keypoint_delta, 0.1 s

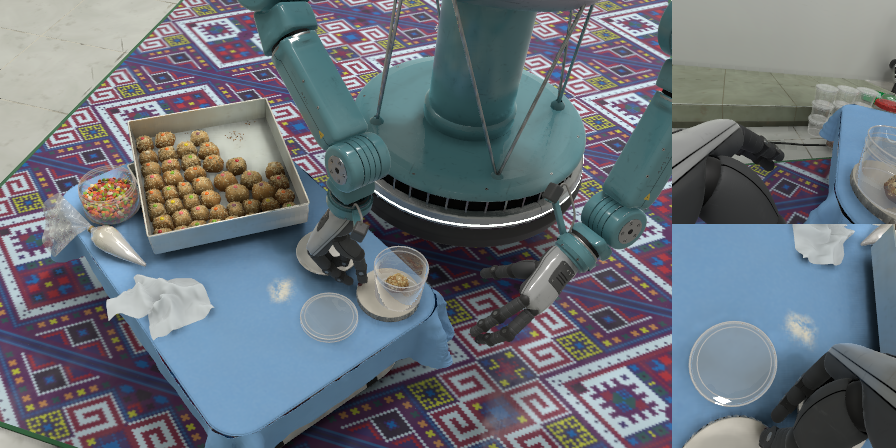R 41 822 682, 48 87 -14, -83 50 24, 2, tips 16 35 125, 16 59 125, 6 44 74. L 236 819 634, -73 65 18, 24 0 97, 96, tips 15 12 123, 21 -106 124, 4 -106 125. Camera 851, 1 72 70, 100 -2 0

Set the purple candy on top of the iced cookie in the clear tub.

R503506499t499501500i499500500m500500500 L500500500
